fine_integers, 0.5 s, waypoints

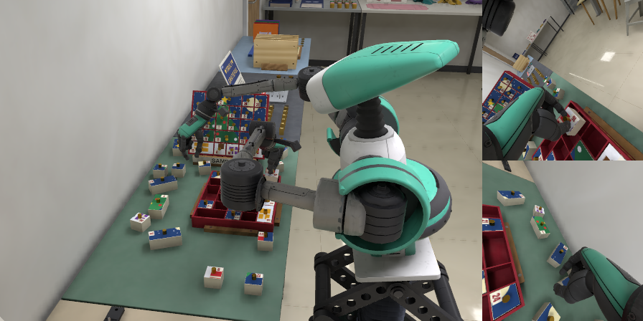R 595 -375 99, -2 2 -100, 79 61 -1, 9, tips 15 30 124, 15 64 125, 6 43 74, -10 40 66, -22 39 59. L 310 -307 107, 12 -12 -98, 33 94 -8, 2, tips 15 -34 124, 16 -58 125, 6 -44 68, -10 -41 60, -22 -40 55. Base. Camera 214 1015 826, 13 -88 -46, -99 -15 0
59483,-37534,9941,-13703,-27999,-75,915,1521,2965,12447,1501,6448,12538,644,4312,7377,-964,4035,6570,-2162,3922,5912,31010,-30679,10732,4907,29557,-1537,155,1507,-3412,12426,1622,-5752,12515,645,-4381,6762,-972,-4132,6038,-2175,-4037,5474,0,0,0

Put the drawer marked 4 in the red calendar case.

65537,-40675,9073,-20877,-23379,-24,938,1533,2943,12451,1479,6441,12536,636,4322,7399,-965,4037,6584,-2145,3922,5916,30968,-30752,9903,4937,29547,-1594,0,1527,-3835,12311,1680,-5343,12382,639,-4373,6741,-975,-4143,6027,-2151,-4039,5467,11,-6,-1
